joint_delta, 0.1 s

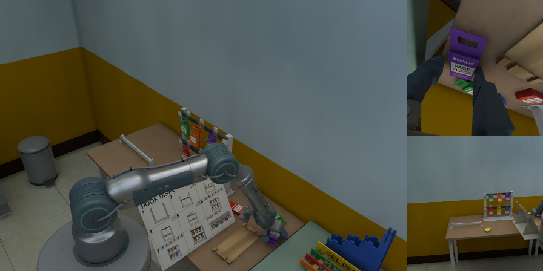R joints 36 79 73 81 18 -113, 656 -365 23, 50 0 -87, -2 100 -1, 62. Torso joints 349. Base. Camera -431 -656 1240, 72 43 -55, 52 -86 1

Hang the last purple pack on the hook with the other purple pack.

R500500498491501509483 B500500500
